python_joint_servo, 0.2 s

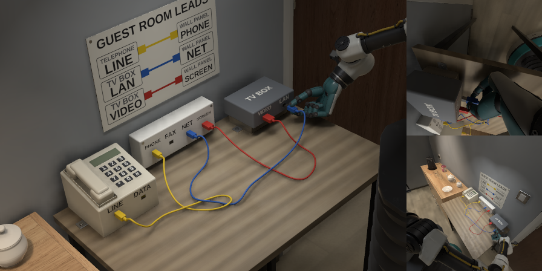R joints -22 66 80 127 -39 106, 383 -508 52, 87 48 -7, -11 5 -99, 2, tips 17 34 124, 16 58 125, 6 45 62, -10 43 56, -22 42 51. Torso joints 389. Base. Camera 199 1050 1070, 23 -78 -57, -97 -24 -7
arm.servo_j([-0.380, 1.151, 1.389, 2.215, -0.679, 1.842])
arm.gripper.move(0.002)
arm.move_thumb(0.017, 0.034, 0.124)
arm.move_index(0.016, 0.058, 0.125)
arm.move_middle(0.006, 0.045, 0.062)
arm.move_ring(-0.010, 0.043, 0.056)
arm.move_little(-0.022, 0.042, 0.051)
torso.move(0.389)
base.move(0.000, 0.000, 0.000)

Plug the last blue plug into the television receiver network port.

arm.servo_j([-0.360, 1.143, 1.378, 2.187, -0.697, 1.868])
arm.gripper.move(0.000)
arm.move_thumb(0.017, 0.044, 0.120)
arm.move_index(0.018, 0.047, 0.121)
arm.move_middle(0.006, 0.045, 0.063)
arm.move_ring(-0.010, 0.044, 0.055)
arm.move_little(-0.021, 0.041, 0.051)
base.move(0.000, 0.000, -0.001)
